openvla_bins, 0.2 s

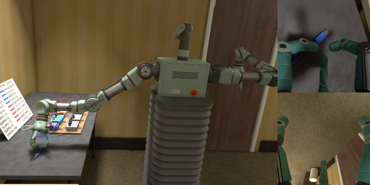R 696 -46 1620, -7 96 27, -9 -28 96, 142, tips 0 -82 147, 71 41 147, -71 41 147. L -571 308 1240, -8 95 -29, 1 -29 -96, 25, tips 0 20 133, 17 -10 133, -18 -10 132. Base. Camera 719, 7 -96 -27

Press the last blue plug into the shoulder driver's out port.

128 128 128 128 128 128 255 128 128 128 128 128 128 128 128 128 130 139 130 130 126 129 45 128 128 128 128 128 128 128 128 128 128 128 128
